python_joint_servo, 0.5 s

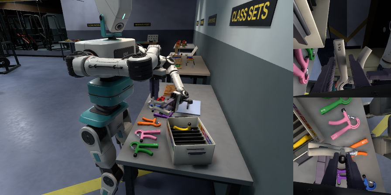R joints 93 6 -85 112 -86 93 31, 299 42 231, 1 1 -100, -96 27 -1, 17. L joints 63 46 -106 86 2 63 144, 353 30 158, -26 -96 0, 9 -3 100, 34. Torso joints 388. Base. Camera 616 -768 606, -38 83 -40, 91 41 -1
right.servo_j([1.623, 0.104, -1.491, 1.950, -1.504, 1.627, 0.548])
right.gripper.move(0.017)
left.servo_j([1.094, 0.795, -1.858, 1.498, 0.030, 1.091, 2.518])
left.gripper.move(0.034)
torso.move(0.388)
base.move(0.000, 0.000, 0.000)

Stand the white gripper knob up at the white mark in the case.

right.servo_j([1.622, 0.103, -1.491, 1.950, -1.505, 1.627, 0.548])
right.gripper.move(0.000)
left.servo_j([1.097, 0.814, -1.860, 1.475, 0.026, 1.133, 2.521])
